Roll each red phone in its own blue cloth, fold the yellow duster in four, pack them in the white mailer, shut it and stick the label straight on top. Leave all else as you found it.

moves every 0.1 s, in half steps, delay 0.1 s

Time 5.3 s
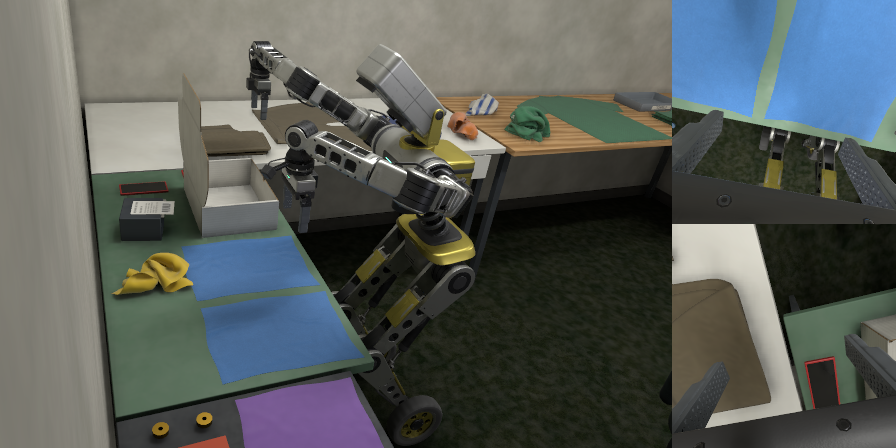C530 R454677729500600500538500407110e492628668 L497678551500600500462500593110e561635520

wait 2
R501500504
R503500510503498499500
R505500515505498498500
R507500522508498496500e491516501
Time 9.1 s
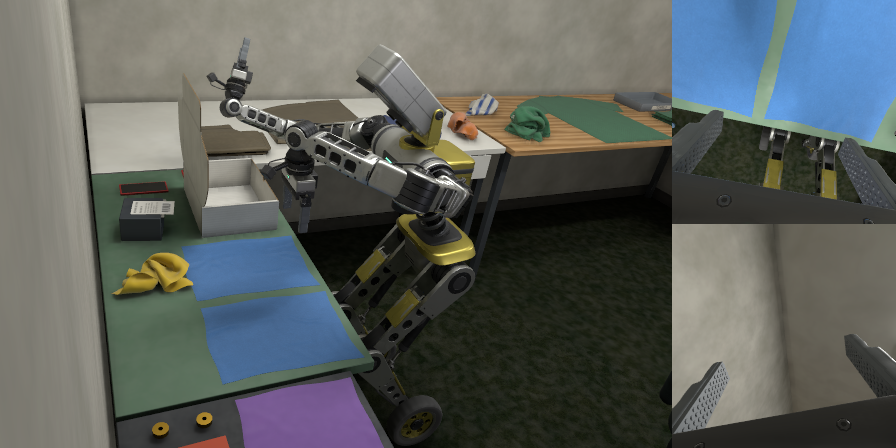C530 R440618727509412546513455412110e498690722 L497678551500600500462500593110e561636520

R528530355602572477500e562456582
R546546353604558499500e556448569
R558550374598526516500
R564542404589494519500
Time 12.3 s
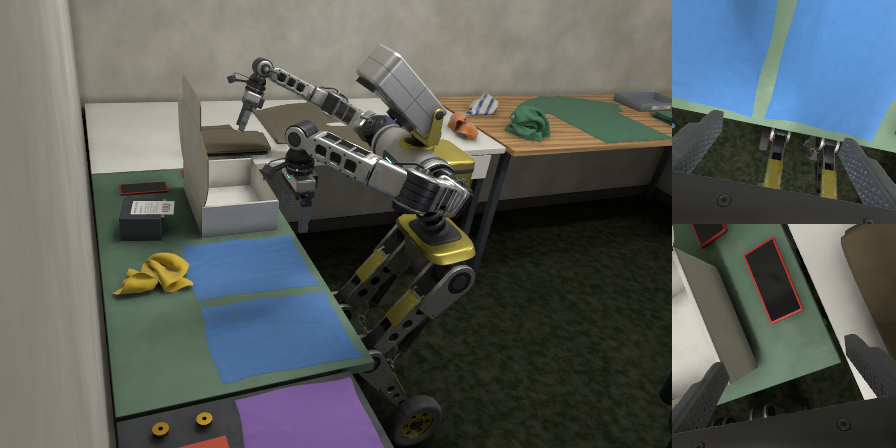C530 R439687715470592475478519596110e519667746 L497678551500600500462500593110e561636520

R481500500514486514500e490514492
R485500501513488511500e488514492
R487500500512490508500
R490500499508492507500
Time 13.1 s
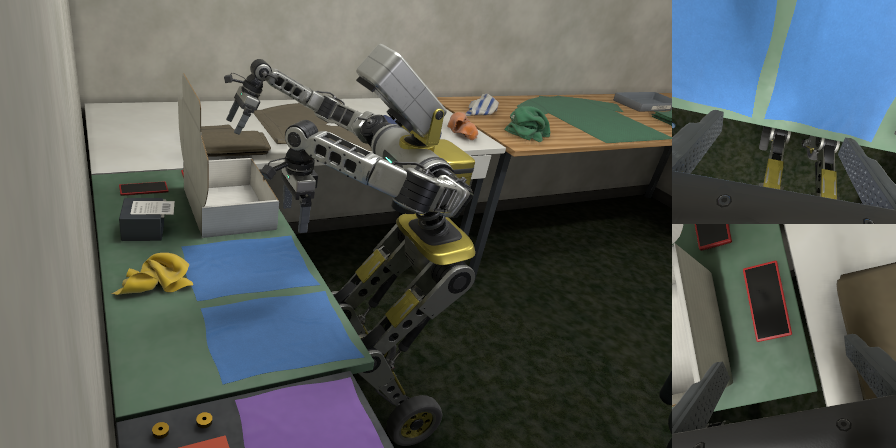C530 R434687714461591484463500593110e515671743 L497678551500600500462500593110e561635520

R500500500500500500500
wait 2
R493508495501500498500
R485518488501500496494
R474534478502500494500
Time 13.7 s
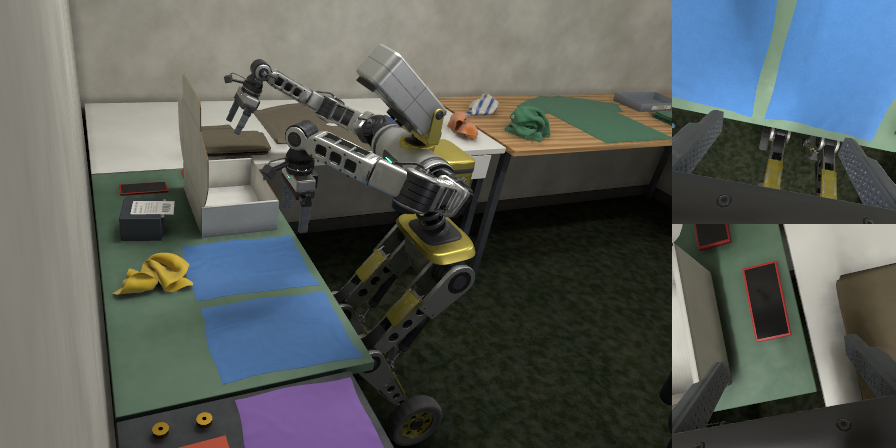C530 R433687715461591484463500593110e515672743 L497678551500600500462500593110e561635520

R466546471503500491493
R453558464504500489500
R449568458507500487495
R449570458506502489500
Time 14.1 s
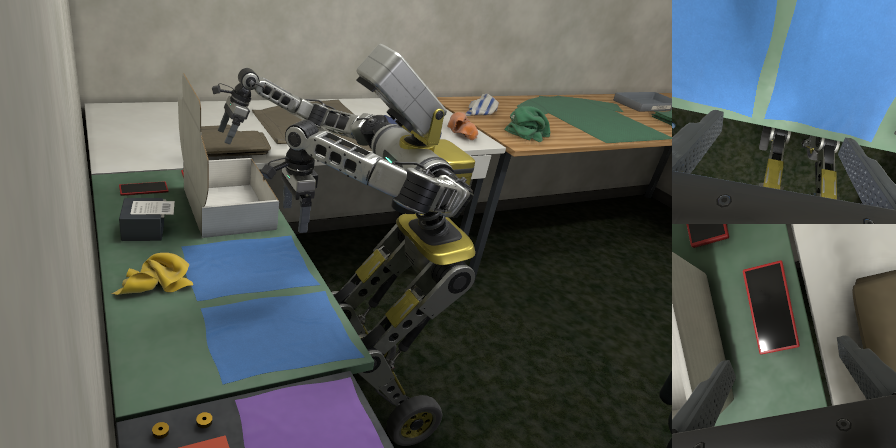C530 R426697708467594486463501593097e505678734 L497678551500600500462500593110e561635520

R454570462505502491500
R461568471505500493500
R471566479502500494500
R481560489
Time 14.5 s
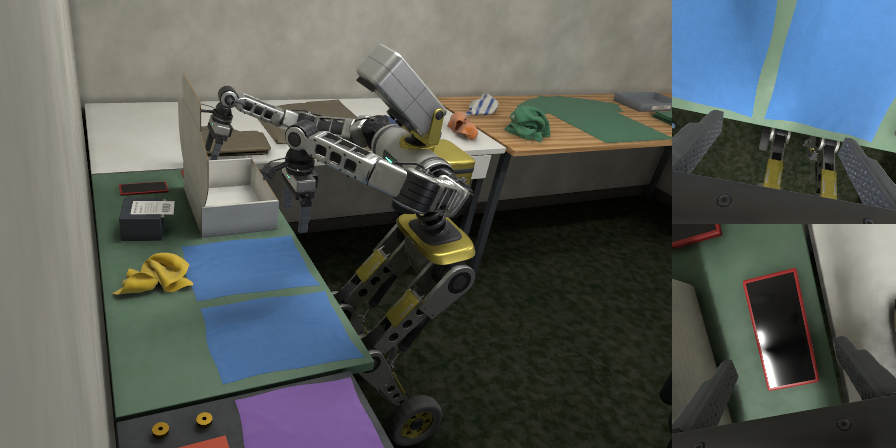C530 R417710701474596490463500593092e496682722 L497678551500600500462500593110e561635520

R489552494500500500497
R494540498
R496528499
R498518499
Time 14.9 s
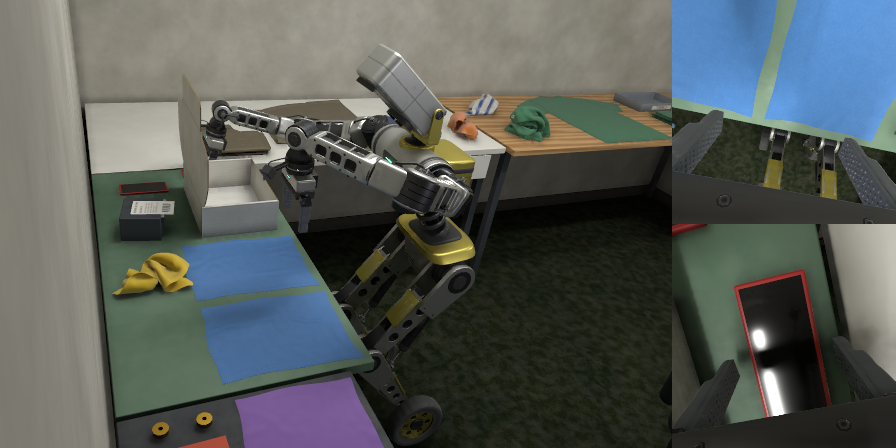C530 R413724699476597490463501593089e495686719 L497678551500600500462500593110e561635520

R500510500
hold
R499500502
hold
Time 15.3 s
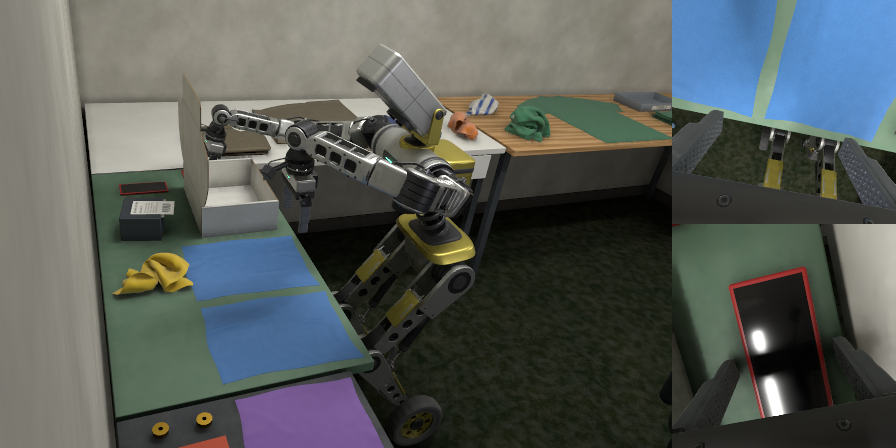C530 R412726698476597490463500593089e495687719 L497678551500600500462500593110e561635520

hold
R500502500500500500491
R500502500500500500486
hold
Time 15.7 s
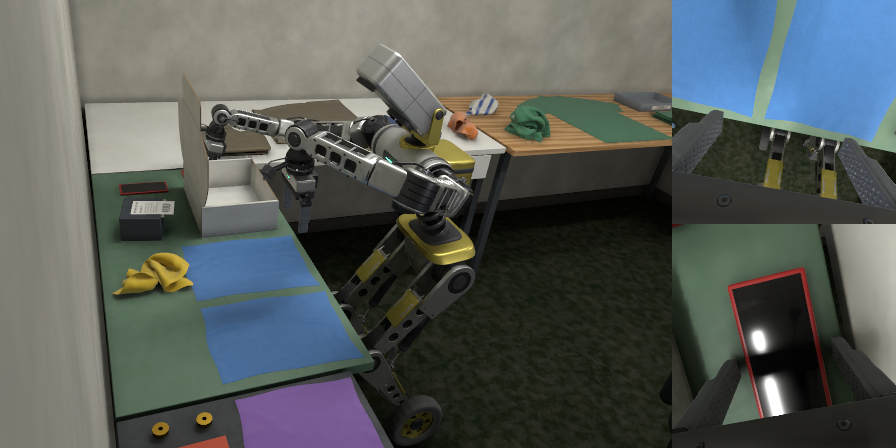C530 R412726699476597490463500593080e495687719 L497678551500600500462500593110e561635520

hold
hold
R500500500500500500494
hold
R500500500502500501494
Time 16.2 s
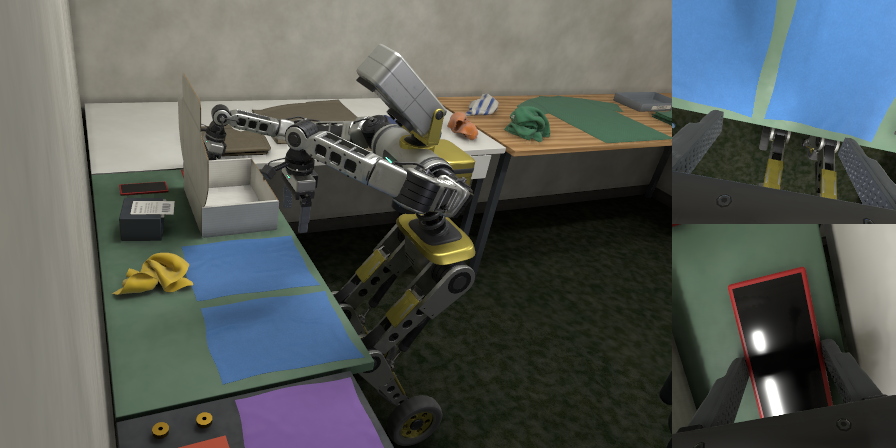C530 R412726699476597490463500593070e495687719 L497678551500600500462500593110e561635520

hold
hold
hold
R502496501
R504490501
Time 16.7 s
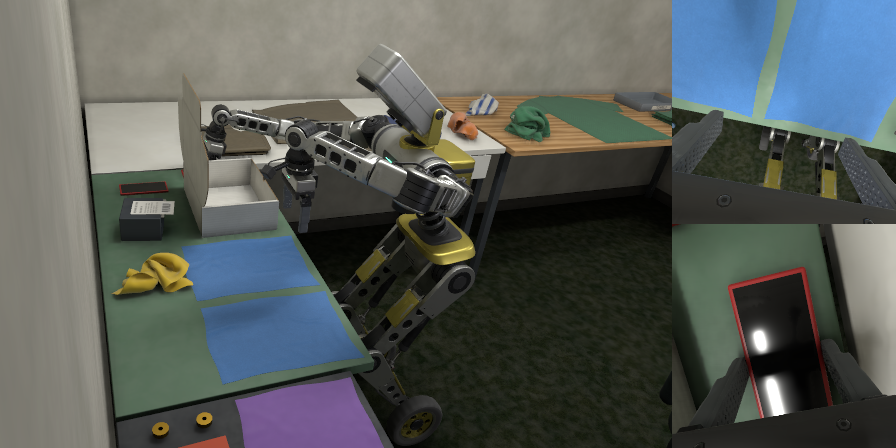C530 R412726699476597491463500593070e495687719 L497678551500600500462500593110e561635520

R508478503
R509464503 L503500497500498500494
R516448503 L511500493501492498500
R520436503 L519498490501486498489
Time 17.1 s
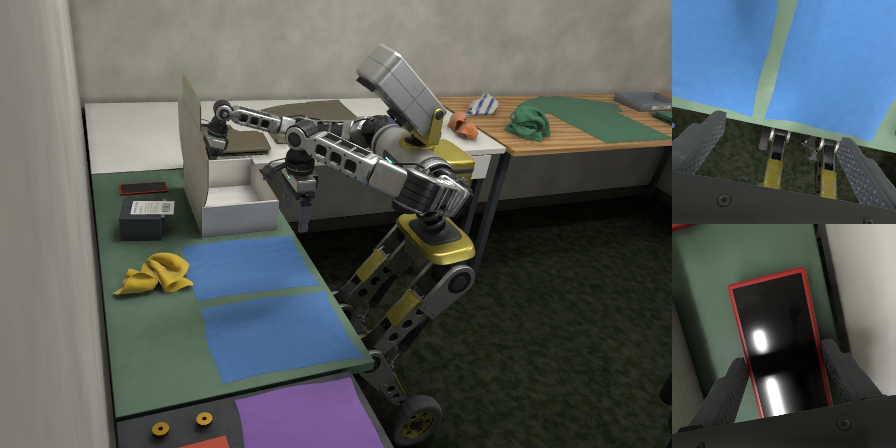C530 R414721699476597491463499593070e496685720 L498678550500600500461500592104e562635520

R527422503e502484511 L527498484503478499500
R529414502e501482509 L535498479503472497490
R533412497498498499500e500474511 L540498476504468495500
R534416489498496499500 L540498476502466494493
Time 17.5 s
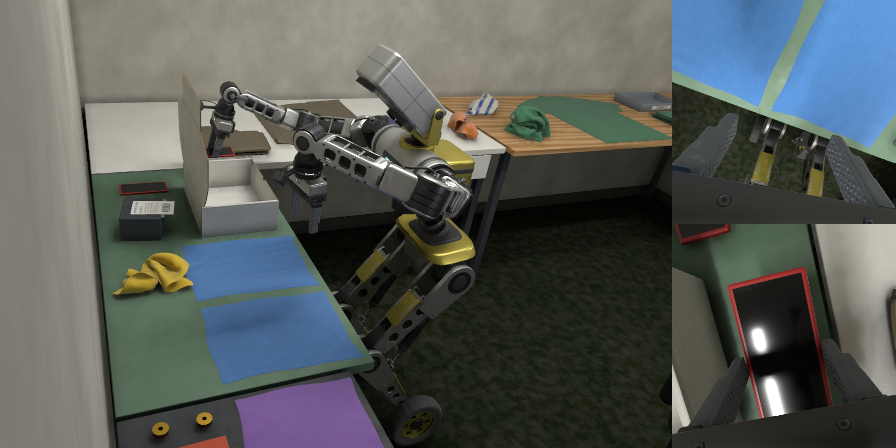C530 R420704700476597491463500593070e496682723 L504678547502600502445499584084e567636517

R537434473500488500500e502472511 L542502479503466497500
R538454454500480500500e502472511 L541506481505466498495
R540474436500474500500e503476510 L540506482506466496500
R543490422500468500500e497484501 L540508482506466496495
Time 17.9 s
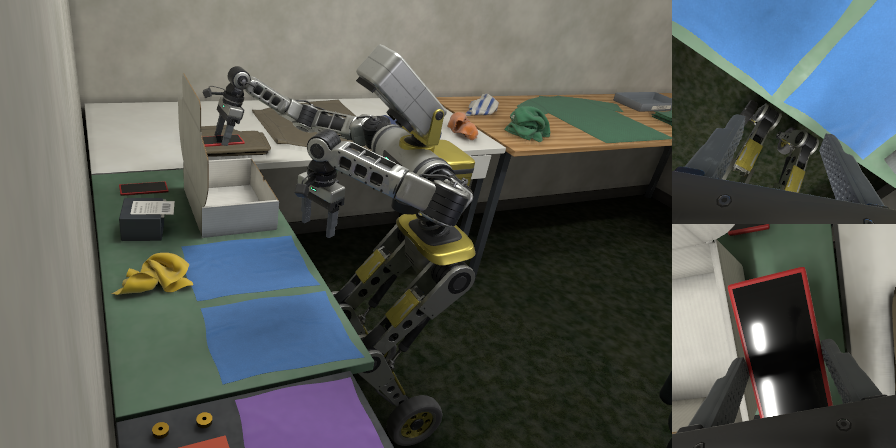C530 R428691692477596488453500588070e497676726 L513678542504600506425499567072e576638513

R543498415500466500500e494494494 L541510485505466498500
R544498414498464499500e493494491 L541512485505466498496
R544496414499464497500e487492483 L540510484506466496500
R544496414500464500500e485498478 L540510484508466496495
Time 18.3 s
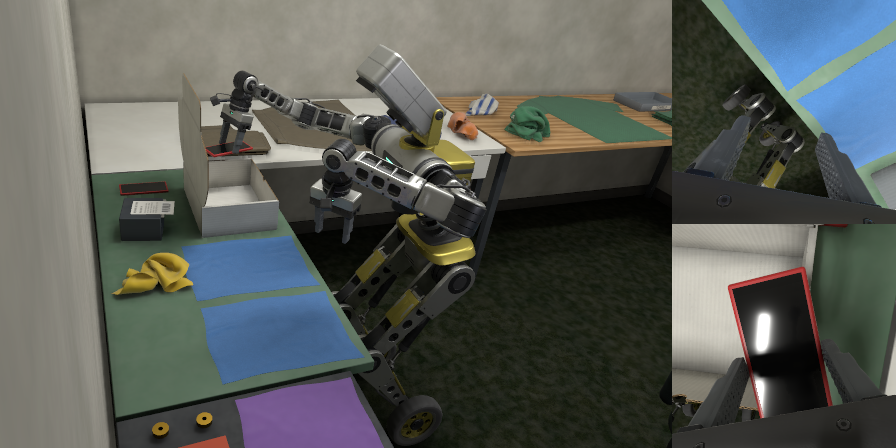C530 R438690674481597482432500573070e496673725 L522681539504599511411498545063e585641509

R544498414500464500500e485492478 L540510484507464498500
R545498414498464499500e482494472 L541510485505464498496
R545496414498466499500e479496465 L541510485505466498500
R543498415500466500500e477486462 L539510486505468498496
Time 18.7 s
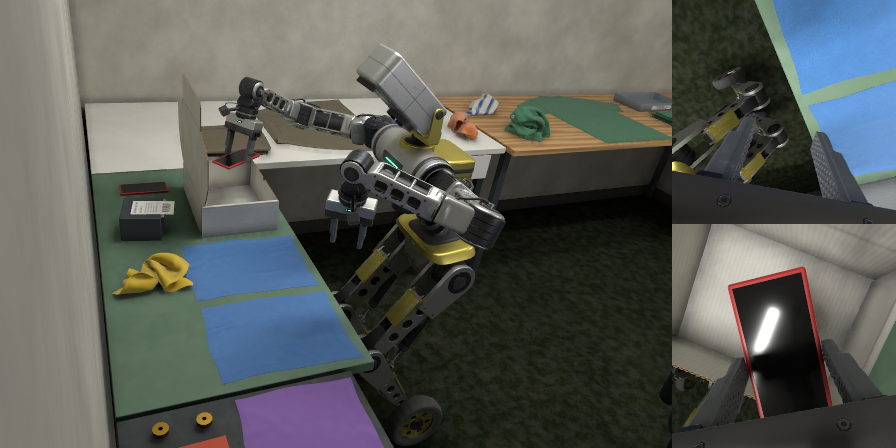C530 R447690655486597478415500552070e492672720 L531683535502599516402498519054e596645506

R544498414500466500500e477488456 L534508487505470498500
R542498413500466500500e475494444 L527506489505472498500
R539500410500468500500 L519504494505476498500
R537500407500470500500 L512504496504480499496
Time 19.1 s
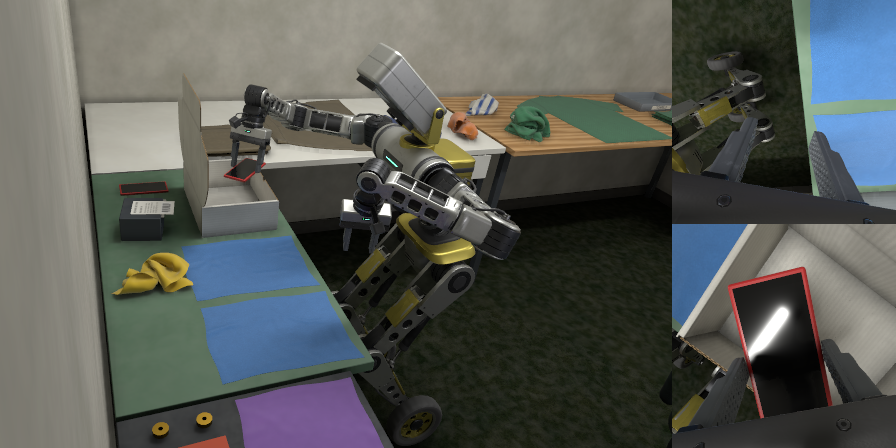C530 R456690636492597476404500528070e487670710 L538685533499598520400499497050e605650505

R536498405498470499500 L506500500502484501500
R536500405498472499500 L504500501502486501500
R534502404500472500500 L502500501502486501500
R534500404500472500500 L504500501502486501497
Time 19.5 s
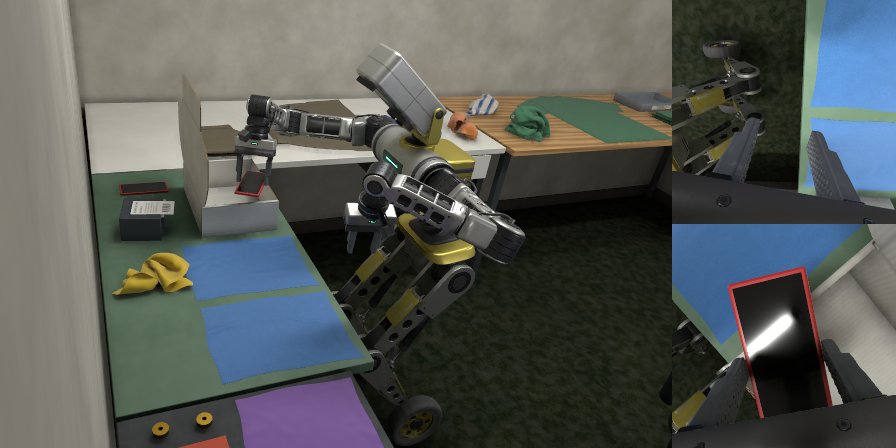C530 R464690615499597474400500507070e482669693 L539685533496597522401500484046e608652505

R536500405499472502500 L503500503502486501500
R535500406497470501500 L501500503502486501500
R534502404498470499500 L502500501502486501500
R534502406500472500500 L502500501504486499497
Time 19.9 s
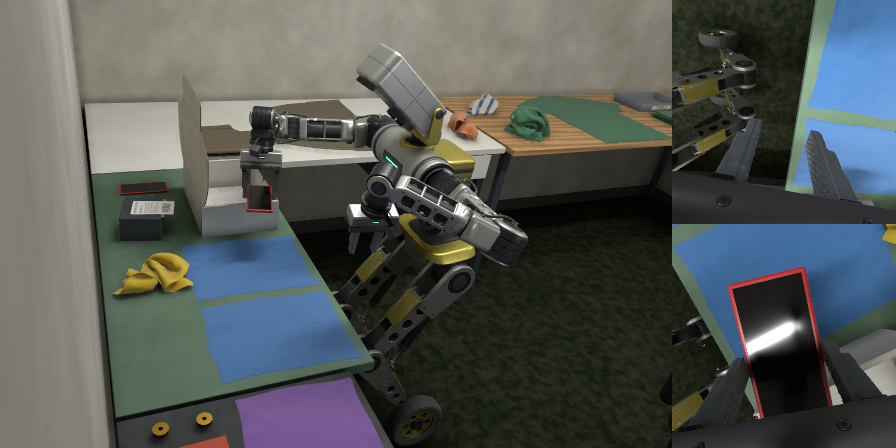C530 R472690594504597475401500484070e481668675 L540685533493597523404499474043e610654506

R533508412500474500500 L504500501504486499500
R528518423497478501500 L504500501502488501500
R519538441497484501500 L501498503500490500500
R510556459500488500500 L499498502500494500500
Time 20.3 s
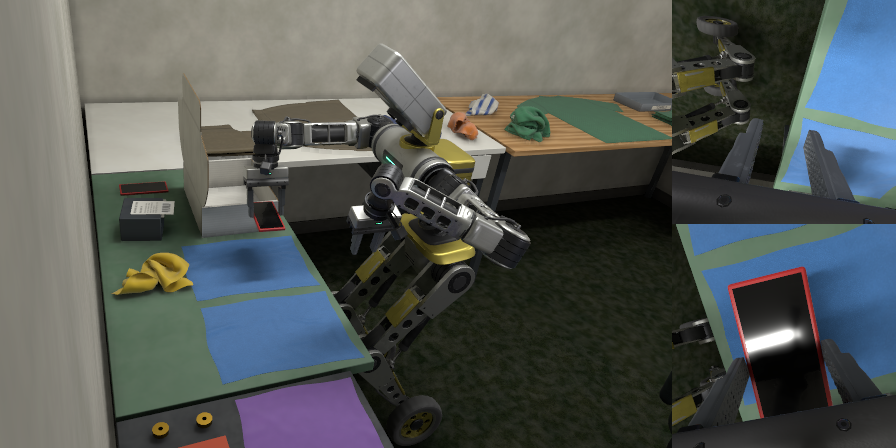C530 R478694575509597476406500466070e485665657 L540685533491597524407500464040e612655506

R504566478
R499568491500498500500
R496552499
R497532501
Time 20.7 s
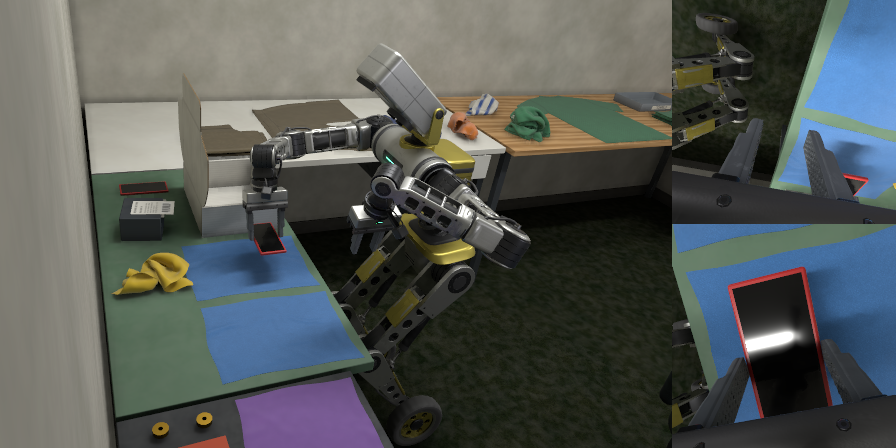C530 R479708571510597477407500462070e487672652 L540685533491597524407500463040e612655506

R499514502
hold
hold
hold
R500504500
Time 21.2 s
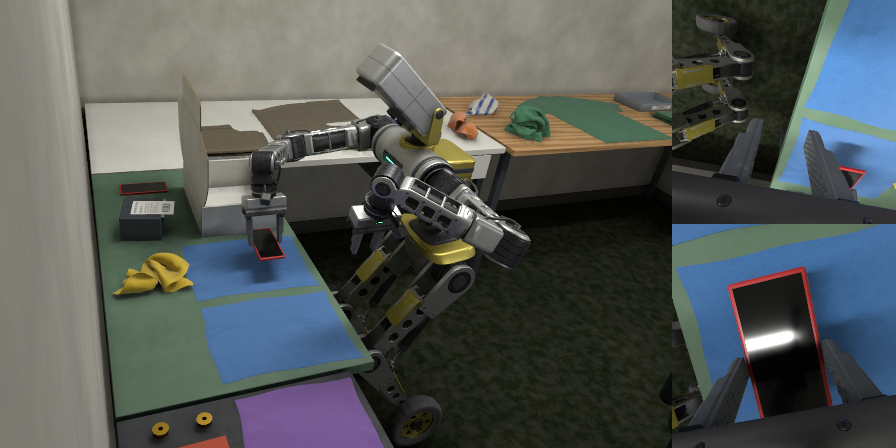C530 R479711571510597476407500462070e487674653 L540685533491597524407500463040e612655506

R500512500
R500524500
R498532499
R497538501
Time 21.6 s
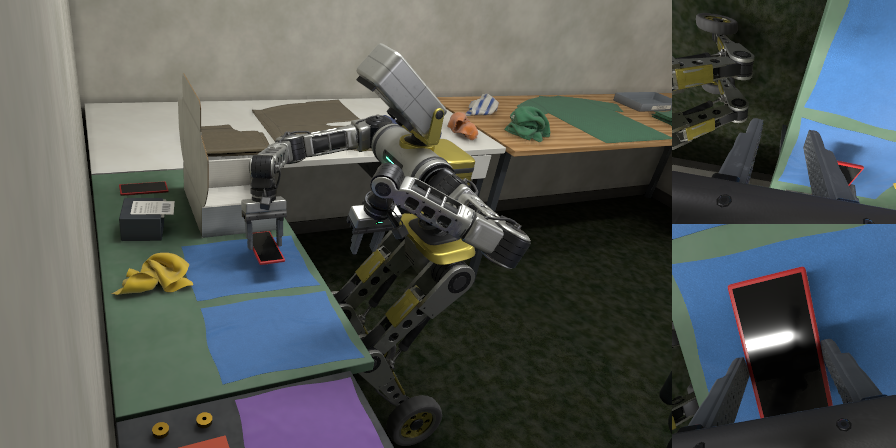C530 R479715571510597477407500462070e487675653 L540685533491597524407500463040e612655506

R499540502
R499536502
R499528502
R500520500
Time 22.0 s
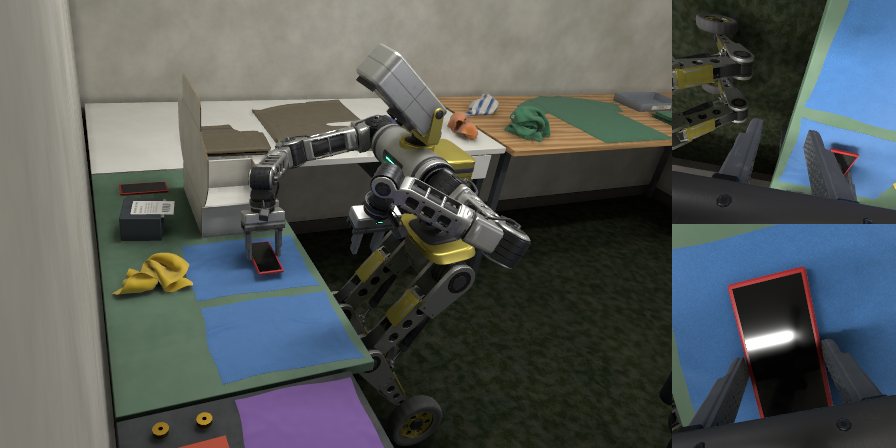C530 R478723571510597477407500462070e488680654 L540685533491597524407500463040e612655506

R500512500
R500506500
hold
hold
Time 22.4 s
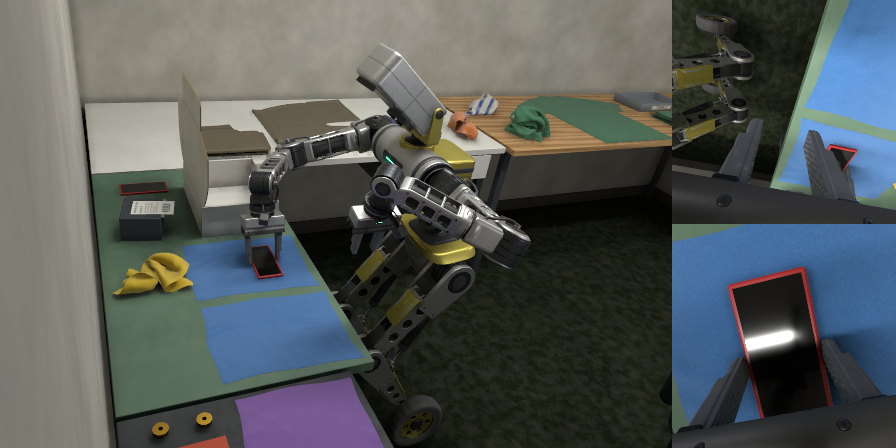C530 R478726571510597476407500462070e488681654 L540685533491597524407500463040e612655506

R500500500
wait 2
R500500500498500499517
hold
R500500500500500500500
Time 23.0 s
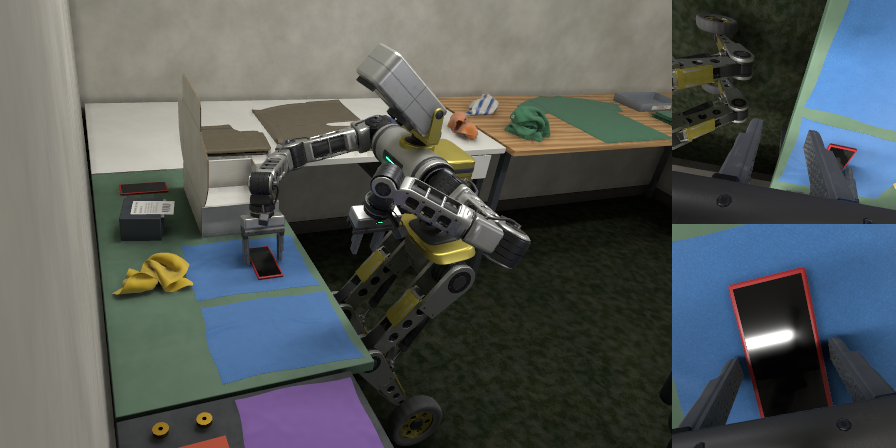C530 R478726571510597476407500462087e488681655 L540685533491597524407500463040e612655506

R500500500
hold
hold
R500492500
R500484500
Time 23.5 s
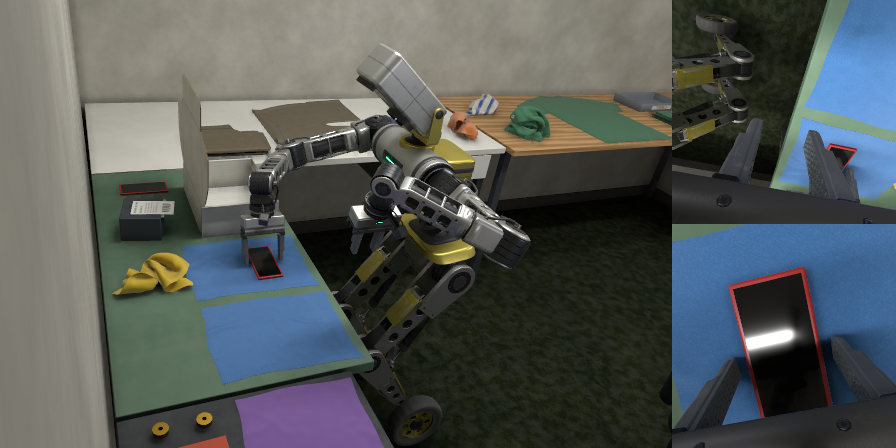C530 R478726571510597476407500462087e488681655 L540685533491597524407500463040e612655506

R501470503
R501454504
R502438507
R505426510
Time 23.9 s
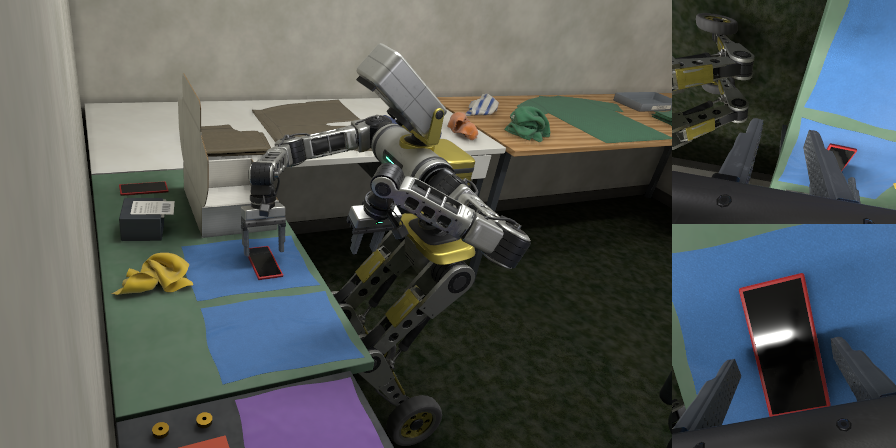C530 R478718572510597476407500462087e487678655 L540685533491597524407500463040e612655506

R507416515e493466508
R506412524500500500497e492466510
R505420534500502500500
R499434544498506499495
